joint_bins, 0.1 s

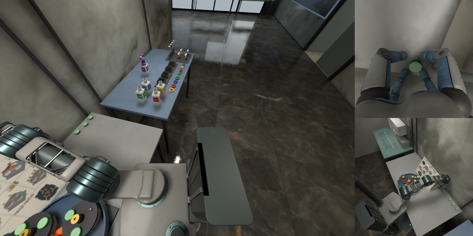R joints 0 22 62 56 0 62 -61, 707 -191 18, 0 0 -100, 77 64 0, 51, tips 0 -34 158, 35 0 158, 0 36 157, -35 0 157. Torso joints 580. Base. Head -90 52. Camera -60 88 745, 0 -62 -79, -100 0 0

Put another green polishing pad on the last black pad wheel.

128 128 128 129 128 128 128 60 128 132 126 123 128 126 128 123 126 133 128 126 128 128 128 128 128 128
